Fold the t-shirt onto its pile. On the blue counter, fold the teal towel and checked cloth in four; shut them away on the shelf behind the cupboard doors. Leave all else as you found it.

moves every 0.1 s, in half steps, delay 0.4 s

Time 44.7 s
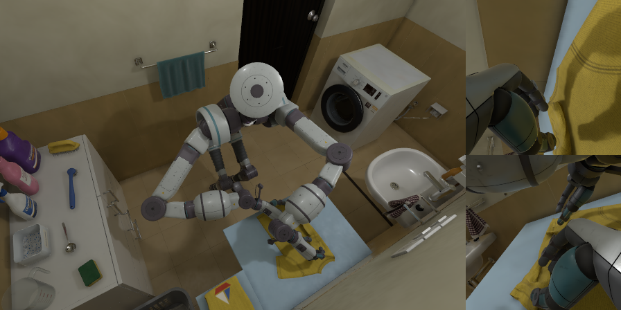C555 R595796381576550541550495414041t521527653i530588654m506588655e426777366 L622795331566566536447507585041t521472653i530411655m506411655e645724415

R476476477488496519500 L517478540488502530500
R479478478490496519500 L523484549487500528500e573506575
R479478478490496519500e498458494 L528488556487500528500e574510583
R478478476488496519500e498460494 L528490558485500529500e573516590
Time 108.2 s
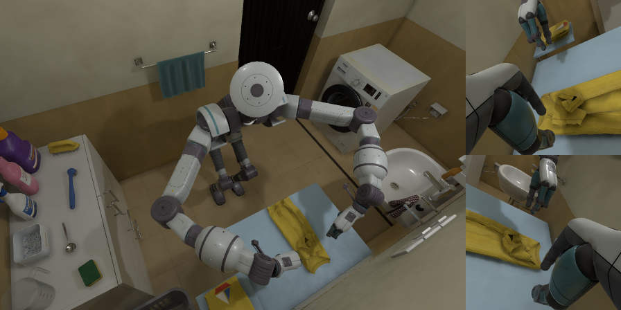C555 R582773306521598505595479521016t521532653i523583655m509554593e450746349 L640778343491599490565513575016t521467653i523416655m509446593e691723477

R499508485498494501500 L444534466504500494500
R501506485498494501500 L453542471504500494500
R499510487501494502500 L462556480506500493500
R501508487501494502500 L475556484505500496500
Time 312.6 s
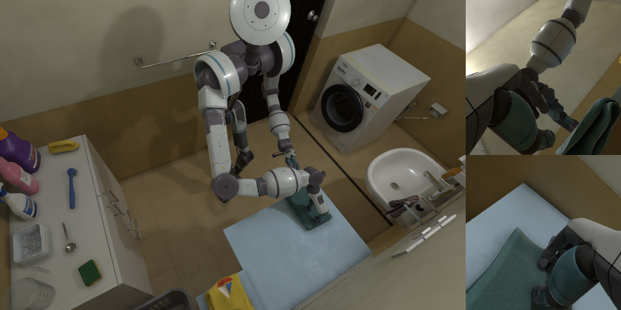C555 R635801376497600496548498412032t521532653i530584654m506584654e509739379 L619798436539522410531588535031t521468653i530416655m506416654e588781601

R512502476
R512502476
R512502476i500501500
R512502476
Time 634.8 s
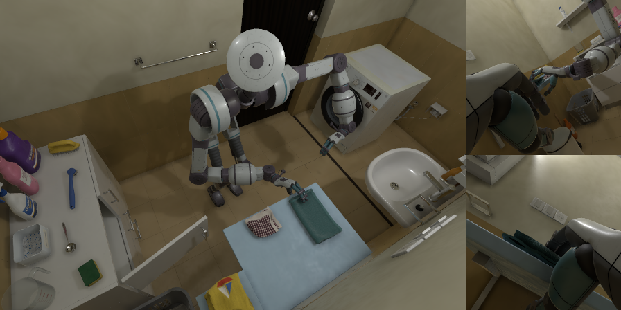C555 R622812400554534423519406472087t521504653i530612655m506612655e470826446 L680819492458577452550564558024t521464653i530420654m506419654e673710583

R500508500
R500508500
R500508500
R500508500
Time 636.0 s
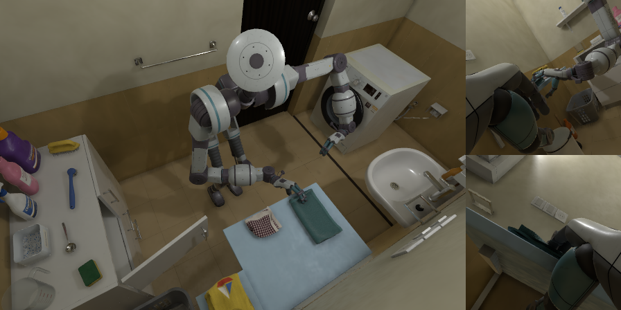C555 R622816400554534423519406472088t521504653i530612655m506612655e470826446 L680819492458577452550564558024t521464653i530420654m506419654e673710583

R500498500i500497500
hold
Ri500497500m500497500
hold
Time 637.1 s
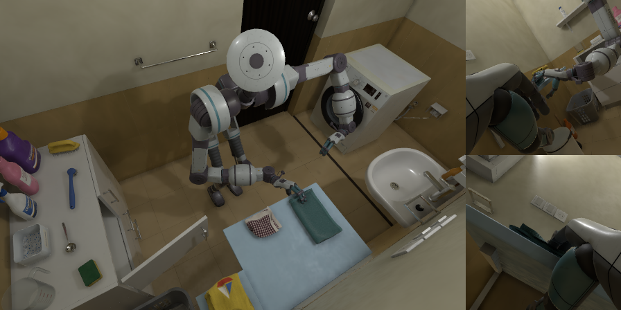C555 R621817400553534423519406472088t521504653i530612654m506613654e470826446 L680819492458577452550564558024t521464653i530420654m506419654e673710583

R491504516497500499500
R492504518497502497500
R492504518495502498500m500498499
R492504518i500497500
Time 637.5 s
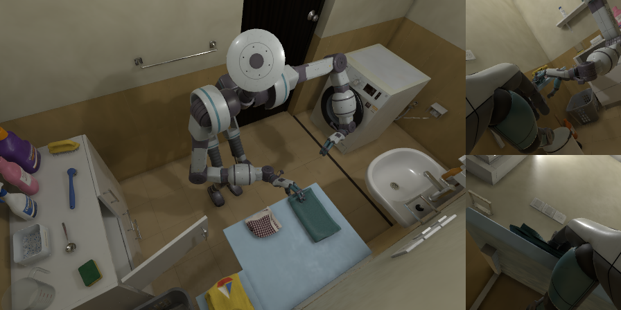C555 R620817402554532422518405473088t521504653i530613655m505612655e469826446 L680819492458577452550564558024t521464653i530420654m506419654e673710583

R489504517497500499500m501498499
R489504517497502497500
R491504516497502497500
R492504518497502497500
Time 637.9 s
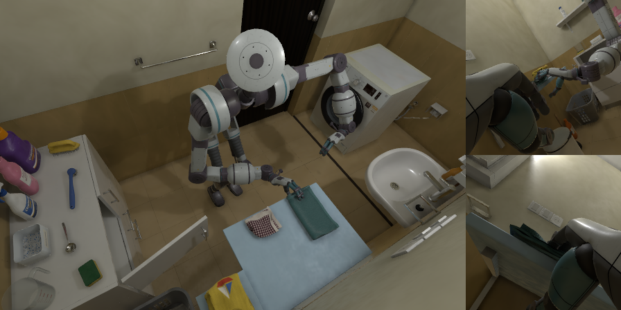C555 R619817405554529421516404476088t521504653i530612655m505612655e468826447 L680819492458577452550564558024t521464653i530420654m506419654e673710583

R491504516i500498499
R493504515496500500500
R492504514496500500500
R492504514
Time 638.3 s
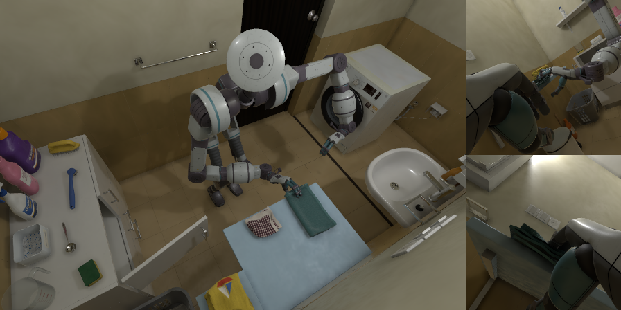C555 R617817408553527420515404478088t521504653i530612655m506612654e467826449 L680819492458577452550564558024t521464653i530420654m506419654e673710583

R493504511497502499500
R495502510i501498501
hold
hold
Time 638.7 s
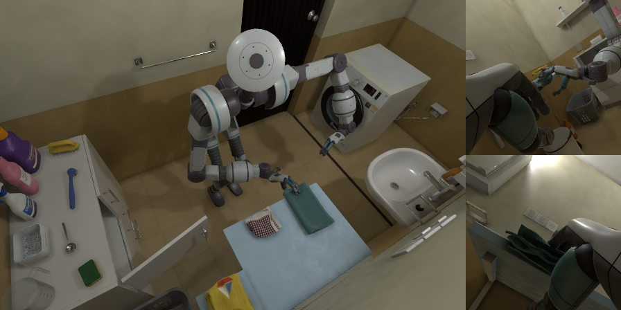C555 R615818411553524419514403480088t521504653i530612654m506612654e466826449 L680819492458577452550564558024t521464653i530420654m506419654e673710583

Rm499499501
hold
Ri500499500
hold
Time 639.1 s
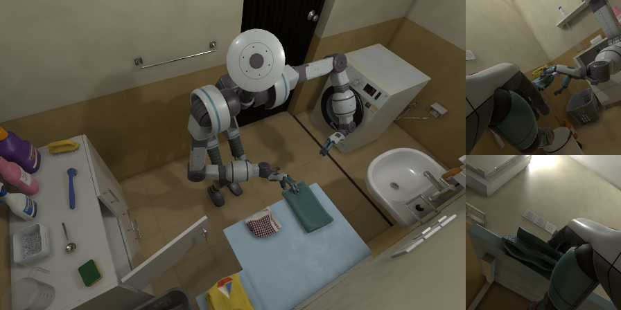C555 R614818413553523418513403481088t521504653i530612654m506612654e466826450 L680819492458577452550564558024t521464653i530420654m506419654e673710583

R500502500499500498500t500504500i499497500m500497499
R501500497499500496500t500507500i500493500m500494499
R501498497496500495500t500510500i500490500m500491499
R501496497494500496500t500511500i500488500m500489500
R501496497494500496500t500512500i500487500m500488500
R503496497495500498500t500511500i500499500m500488500
R503498497495500498500t500509500i500502500m500501500
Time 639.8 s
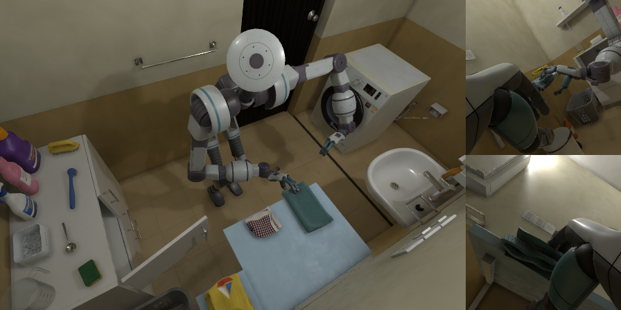C555 R614818413553522418512402482084t521507653i530611654m506611654e466826450 L680819492458577452550564558024t521464653i530420654m506419654e673710583

R503498497495500498500t500498500i500498500m500499500
R502498495495500498500t500503500i500491500m500496499
R502496495497500497500t500498500i500498500m500497500
R501496497496500495500t500503500i500497500m500495500
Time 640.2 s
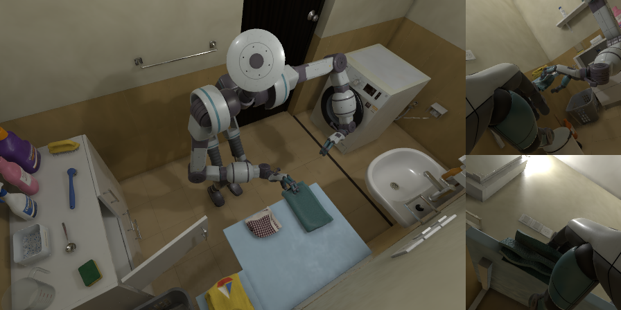C555 R615816413554517417509401486062t521520653i530603655m506602655e467826448 L680819492458577452551564558024t521464653i530420654m506419654e673710583

R501496497494500496500t500502500i500496500m500493500
R501494497495500498500i500491500m500489500
R501494497495500498500t500502500i500489500m500494500
R501496497494500496500t500503500i500495500m500494500
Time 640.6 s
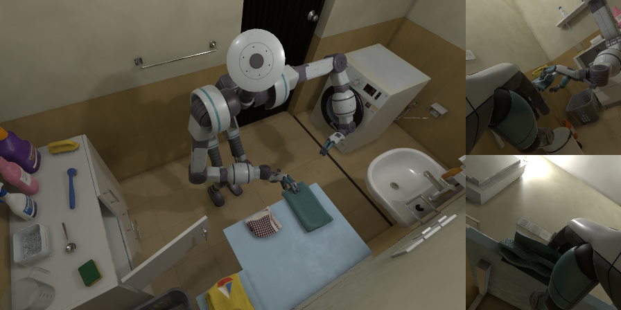C555 R615815412554513417507401489057t521523653i530600655m506601654e468826446 L680819492458577452550564558024t521464653i530420654m506419654e673710583

R501498497494500496500i500495500m500495499
R501496497t500506499i500495499
Rt500498500i500499500m500499500
R500498500t500499500i500499500m500499500
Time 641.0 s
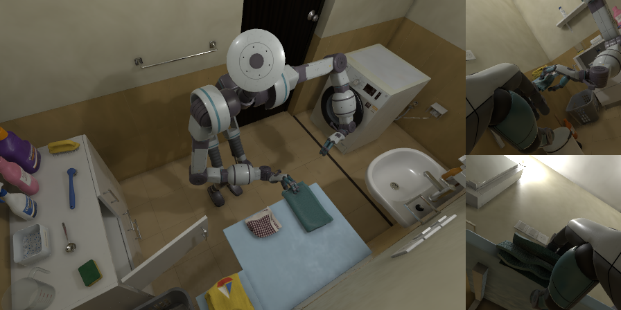C555 R615814412554509416504400493049t522525653i530594655m506594655e469826444 L680819492458577452550564558024t521464653i530420654m506419654e673710583

R500498500t500505499i500495499m500497499
Rt501514497i500489498m500494498
Rt501516497i500488498m500493498
Rt501510498
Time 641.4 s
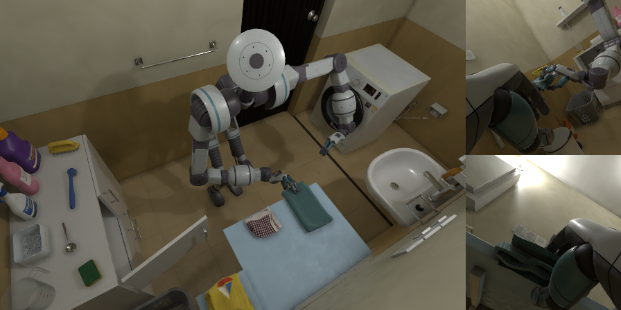C555 R616813411554505416503400495041t522529653i530590654m506590655e470826443 L680819492458577452550564558024t521464653i530420654m506419654e673710583

Rt500503500i500495499m500497500
Rt500500501i500497499
Rt500498501i500498500m500498500
R499502503503500501500t500498501i500498500
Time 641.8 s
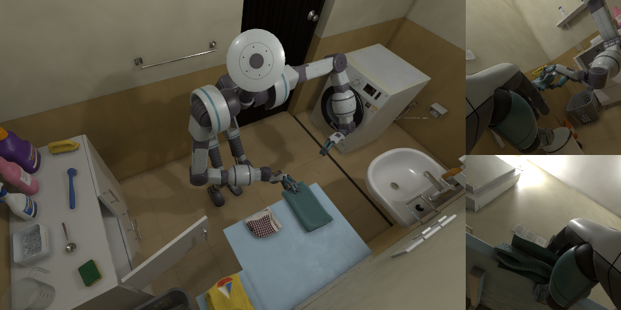C555 R616812411554505416503400495030t522536651i530585654m506587654e470826443 L680819492458577452550564558024t521464653i530420654m506419654e673710583

R498500505506500504500t500498500i500498500m500498500
R497500508509500507500t500498500i500498500
R495500510512500508500
R495500510512500508500t500498501i500498500
R495498510514500508500i500498500
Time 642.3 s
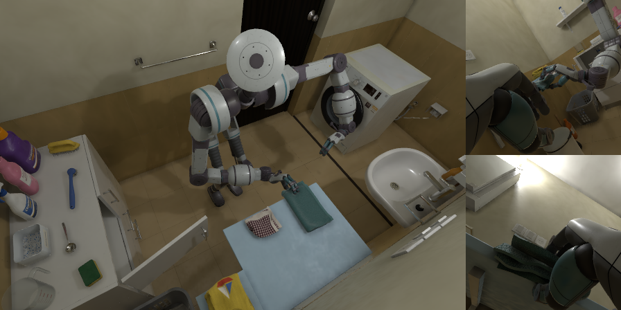C555 R615812411554507416503400494032t522534652i530586654m506587654e470826443 L680819492458577452550564558024t521464653i530420654m506419654e673710583

R497500508511500507500
hold
hold
hold
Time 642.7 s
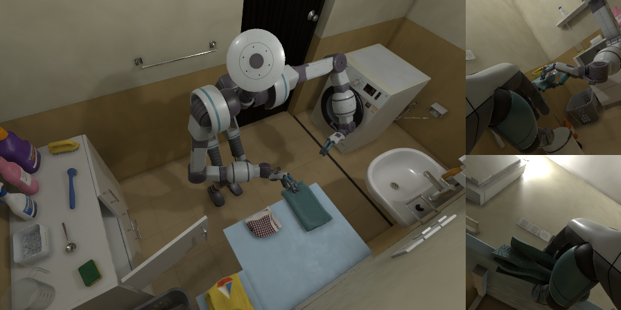C555 R615812413554516417509401487035t522532653i530587655m506587655e467826447 L680819492458577452550564558024t521464653i530420654m506419654e673710583

R500498500
R498494501501500502500t500506499i500494499m500496499
R498492501t501515496i500489497m500493498
R498492501t502524493i499483495m500490497
R498492501502500499500t502522493i499484495m501491497
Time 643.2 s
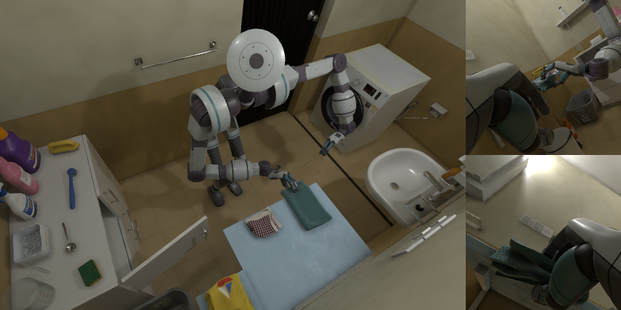C555 R614812414553520418511402483035t522531653i530587655m506587655e466826450 L680819492458577452550564558024t521464653i530420654m506419654e673710583

R498492501m501493498
R500494500t501511497i500489497m500495499
R502494499m500495499
R502492499t501511496i500488497m500495499
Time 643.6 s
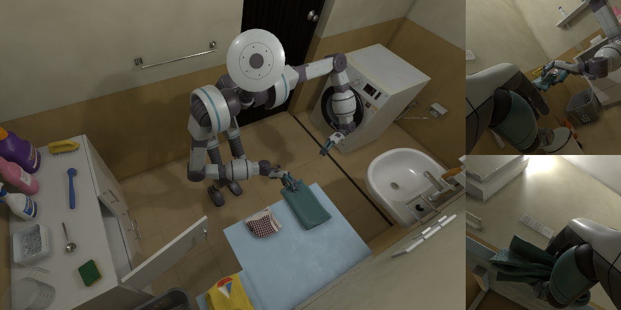C555 R614811414553520418511402483015t522544650i530578653m506581653e466826450 L680819492458577452550564558024t521464653i530420654m506419654e673710583

R500492500t501512496i500486496m500494499
R500492500t501513496
R500494500i500486496m500494499
Rt501515494i500485495
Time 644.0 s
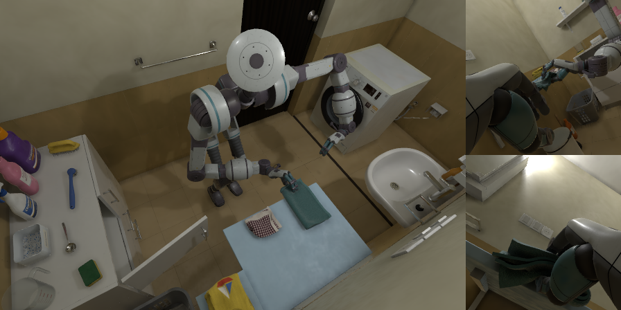C555 R614809414553521418511402482006t523550649i529576653m506576652e465826451 L680819492458577452550564558024t521464653i530420654m506419654e673710583

R500498500t501515494m500494498
Rt501516494i499484495m500494498
hold
Rm501494498
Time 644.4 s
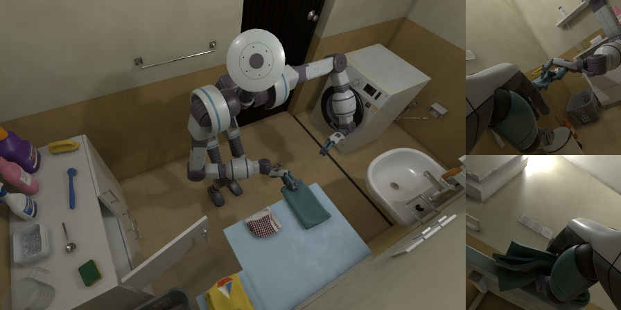C555 R614808414553521418511402482005t523550650i530575653m506574653e466826451 L680819492458577452550564558024t521464653i530420654m506419654e673710583

Rt501518494i500484495m501494498
Ri500483494
Rm500493497
Rt501519493i499482494
Rm500492497
hold
Rt502520492
R500496500i500481493m501492497
R498486501
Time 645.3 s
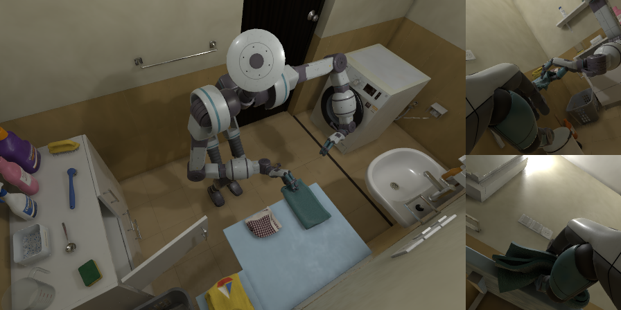C555 R614807414553521418511402482004t523549651i529574655m506572654e466826451 L680819492458577452550564558024t521464653i530420654m506419654e673710583

R498472501
R499458503
R499448503498502501500
R499440503
R498436501497502499500
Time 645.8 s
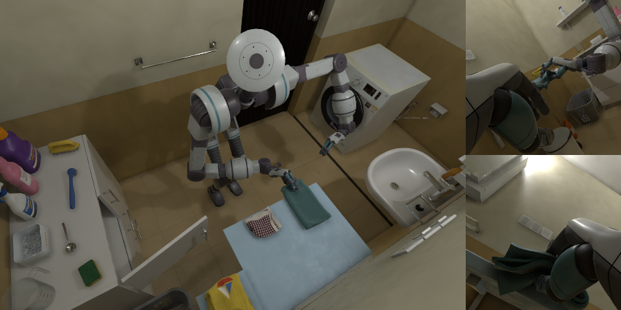C555 R614805414553521418511402482003t523549651i529574655m506571654e465826451 L680819492458577452550564558024t521464653i530420654m506419654e673710583

R499434498495500498500
R499436496494502496500
R500438496493502494500
R502438495492502495500
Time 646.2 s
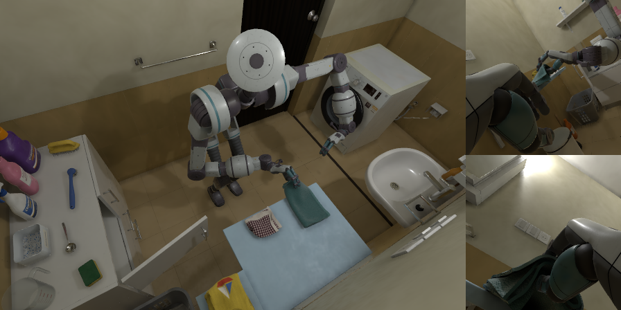C555 R613794415552521417511402483003t523549651i529574655m506571654e466826453 L680819492458577452550564558024t521464653i530420654m506419654e673710583

R502438493492502497500
R500436494492502495500
R500438494492502495500
R501438491489502493500
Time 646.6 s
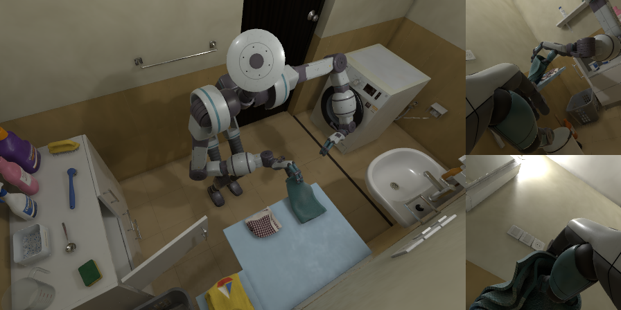C555 R613781414552516416508401487003t523549651i529574655m506571654e469827453 L680819492458577452550564558024t521464653i530420654m506419654e673710583

R499438487489502493500
R497438486489502493500
R497438486489504493500
R498440488486504492500
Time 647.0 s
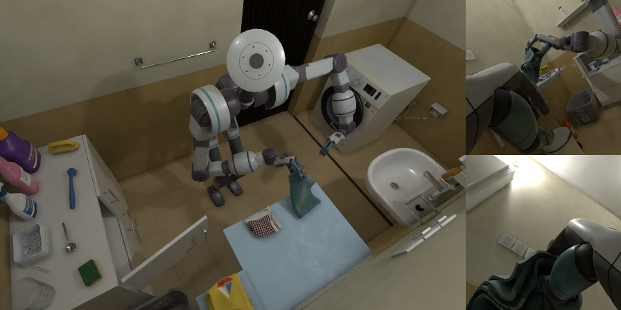C555 R613768413551509414505400492003t523549651i529574655m506571654e473827451 L680819492458577452550564558024t521464653i530420654m506419654e673710583

R498446488486502492500
R498452488489502493500
R496460491492502495500
R498472494
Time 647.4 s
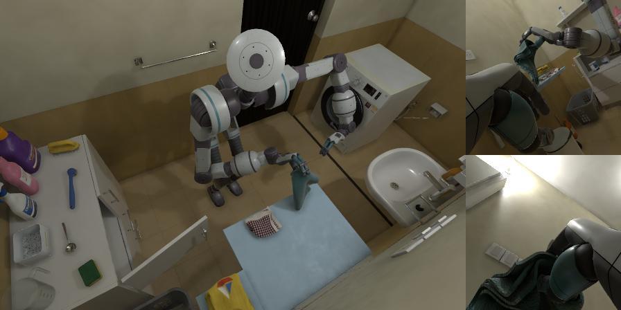C555 R612755410549501413501400500003t523549651i529574655m506572654e477827448 L680819492458577452550564558024t521464653i530420654m506419654e673710583

R499486496497500499500
hold
R500500500
hold
